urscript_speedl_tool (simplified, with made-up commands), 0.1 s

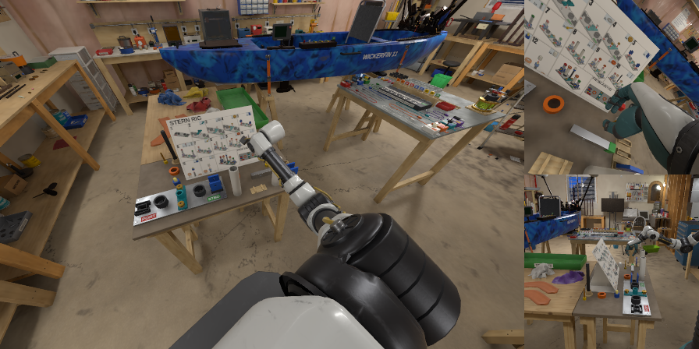R -25 537 643, -6 99 9, -34 -10 94, 20, tips 14 30 124, 24 64 125, 7 64 125, -10 41 66, -21 39 60. Base. Head -41 47. Camera 1546, 0 73 68, 100 0 0

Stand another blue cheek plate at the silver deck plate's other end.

speedl(in_tool([-0.252, -0.051, 0.007, 0.09, -0.10, -0.01]), a=5)
rq_move(202)
set_thumb([0.000, 0.000, 0.000])
set_index([0.000, 0.000, 0.000])
set_middle([0.000, 0.000, 0.000])
set_ring([0.000, 0.000, 0.000])
set_little([0.000, 0.000, 0.000])
set_base([0.000, 0.000, 0.00])
set_head([0.00, 0.00])
